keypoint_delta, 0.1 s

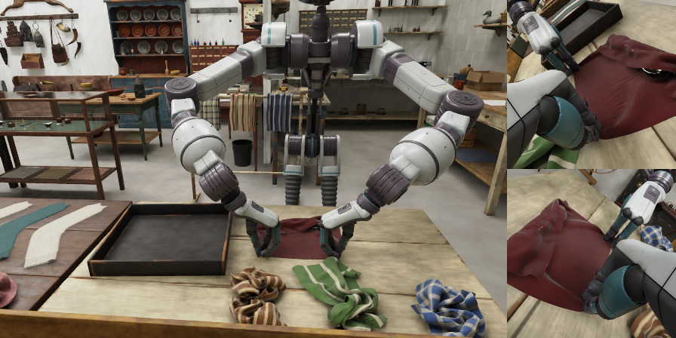R 18 581 850, 0 100 1, 100 0 -7, 0, tips 19 48 154, 29 63 155, 6 63 154. L 230 582 834, 0 100 -1, 100 0 -7, 0, tips 20 -52 153, 30 -62 155, 6 -59 153. Base. Camera 1402, -1 36 93, 100 2 0

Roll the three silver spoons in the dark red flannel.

R499501500501499500501499500t504522493i500486495m500494497 L500502500504499499496499500t503482494i499512495m500503498 B500500500
